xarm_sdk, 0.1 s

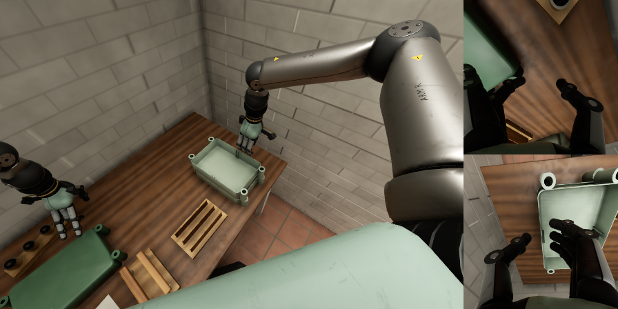R 571 -230 193, 1 0 -100, -59 81 0, 30, tips 0 -25 145, 23 23 146, 0 23 146, -23 23 146. L 521 433 119, 1 -1 -100, 100 -8 1, 52, tips 0 36 145, 23 -102 130, 0 -34 146, -23 -102 130. Base. Camera 128 -20 756, 59 -17 -79, -28 -96 0
right.set_servo_cartesian([571.2, -230.2, 192.8, -179.9, 0.5, -143.7])
right.set_gripper_position(200)
right.move_thumb(0.0, -24.9, 144.6)
right.move_index(23.0, 22.6, 146.4)
right.move_middle(0.0, 22.5, 146.4)
right.move_ring(-23.0, 22.7, 146.4)
left.set_servo_cartesian([521.3, 432.9, 118.8, 179.5, 0.3, 85.4])
left.set_gripper_position(350)
left.move_thumb(0.0, 35.9, 144.8)
left.move_index(23.0, -101.7, 130.1)
left.move_middle(0.0, -33.8, 146.4)
left.move_ring(-23.0, -101.5, 130.2)
base.move(0.0, 0.0, 0.0)

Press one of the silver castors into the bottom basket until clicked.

right.set_servo_cartesian([571.1, -230.1, 192.2, -179.9, 0.5, -143.7])
right.set_gripper_position(201)
right.move_thumb(0.0, -25.3, 144.5)
right.move_index(23.0, 22.7, 146.4)
right.move_middle(0.0, 22.6, 146.4)
right.move_ring(-23.0, 22.8, 146.4)
left.set_servo_cartesian([516.8, 482.3, 110.5, 179.5, 0.1, 90.9])
left.move_thumb(0.0, 35.5, 144.8)
left.move_index(23.0, -103.5, 129.0)
left.move_middle(0.0, -33.8, 146.9)
left.move_ring(-23.0, -103.4, 129.0)
